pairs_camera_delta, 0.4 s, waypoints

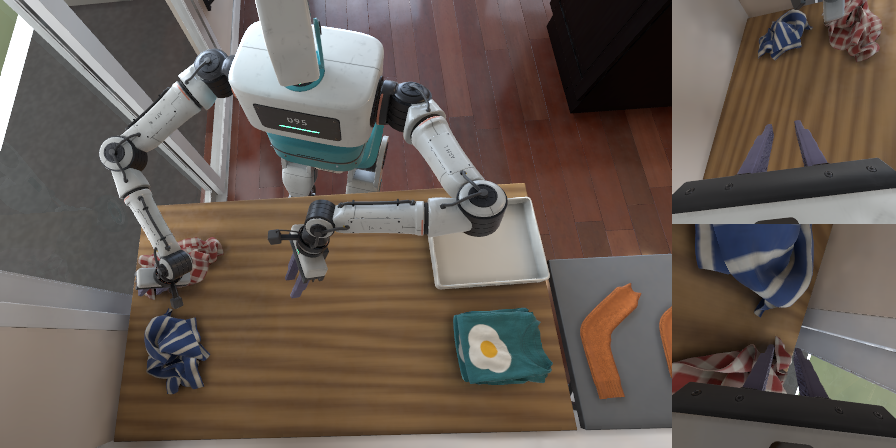R -557 200 1089, -61 38 70, -76 -3 -65, 37. L -107 153 914, -30 63 71, -33 -77 54, 40. Base. Camera 1899, -7 -30 -95

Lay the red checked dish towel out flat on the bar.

R: position x=-18 y=+9 z=+11 rotation rx=-0.4 ry=-0.9 rz=+1.5 grip=-10 | L: position x=+0 y=+0 z=+0 | base forward=+0 left=+0 turn_left=+0.0
